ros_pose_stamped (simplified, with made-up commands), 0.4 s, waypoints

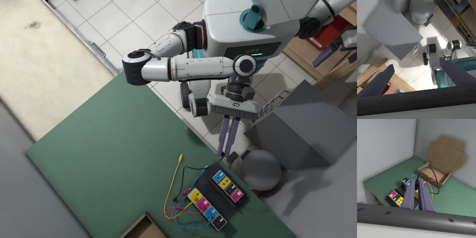R 515 -188 326, 83 -28 -48, -32 -95 0, 10. L 226 297 245, 0 0 -100, 0 -100 0, 128. Base. Camera 582 -334 1038, -25 3 -97, 12 99 0
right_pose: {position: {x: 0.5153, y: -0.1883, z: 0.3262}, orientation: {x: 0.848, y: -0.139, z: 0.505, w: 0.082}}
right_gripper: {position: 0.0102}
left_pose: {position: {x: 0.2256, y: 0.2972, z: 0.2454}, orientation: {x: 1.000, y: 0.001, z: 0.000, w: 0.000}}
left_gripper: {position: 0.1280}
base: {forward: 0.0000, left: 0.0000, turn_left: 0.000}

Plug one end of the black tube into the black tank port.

right_pose: {position: {x: 0.5924, y: -0.1666, z: 0.3485}, orientation: {x: 0.797, y: -0.168, z: 0.568, w: 0.119}}
right_gripper: {position: 0.0000}
left_pose: {position: {x: 0.2257, y: 0.2972, z: 0.2452}, orientation: {x: 1.000, y: 0.001, z: 0.001, w: 0.000}}
